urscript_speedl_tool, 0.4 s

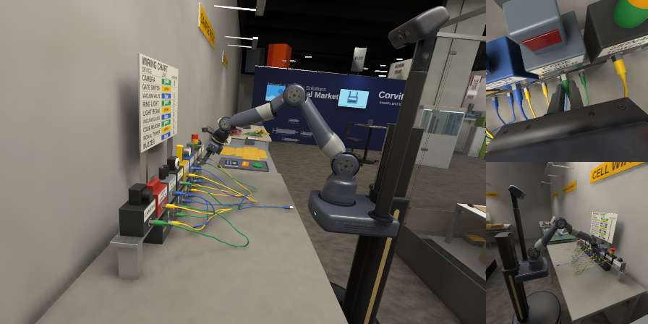R -169 330 1173, -48 88 2, 1 -1 100, 12. Base. Camera 474, 2 26 97, 100 -9 0

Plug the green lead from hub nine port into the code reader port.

speedl(in_tool([0.027, 0.000, 0.010, 0.00, 0.02, 0.00]), a=5)
rq_move(255)
set_base([0.000, 0.000, 0.000])
